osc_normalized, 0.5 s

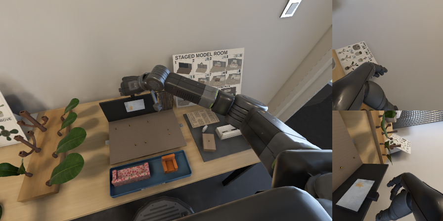R 595 14 191, 70 2 -72, -2 100 1, 53, tips 15 5 127, 18 93 127, 5 53 107, -10 41 64, -22 40 57. L 249 485 377, 81 -57 13, -57 -82 -3, 96, tips 15 12 123, 21 -106 124, 4 -106 125, -13 -107 122, -28 -104 102. Base. Head -14 50. Camera 66 -17 664, 62 -16 -77, -25 -97 0

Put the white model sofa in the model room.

[0.000, 0.000, 0.000, 0.000, 0.000, 0.000, -1.00, 0.000, -0.030, -0.010, 0.022, 0.029, -0.006, 0.007, 0.157, 0.024, 0.000, -0.001, 0.008, -0.002, -0.007, 0.010, 0.000, 0.000, 0.000, 0.000, 0.000, 0.000, -1.00, 0.000, 0.000, 0.000, 0.000, 0.000, 0.000, 0.000, 0.000, 0.000, 0.000, 0.000, 0.000, 0.000, 0.000, 0.000, 0.000, 0.000, 0.000, 0.000, 0.000]
